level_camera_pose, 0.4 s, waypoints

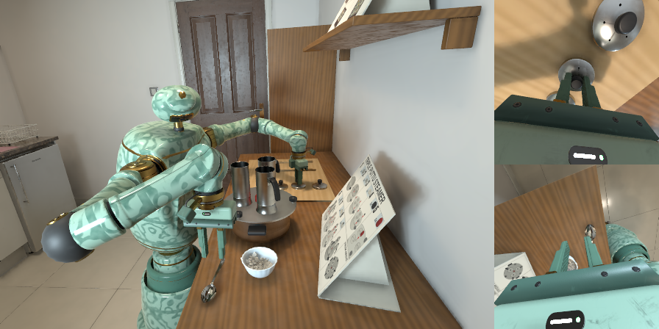R -101 391 516, -2 100 -8, -99 0 16, 30. L 223 528 1214, 0 100 0, 23 0 -97, 20. Base. Camera 1388, -2 33 94, 100 6 0
R475598379498600492401500516030 L556632553500600500523500403020 B500500500

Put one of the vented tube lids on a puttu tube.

L556631554500600500523500403000
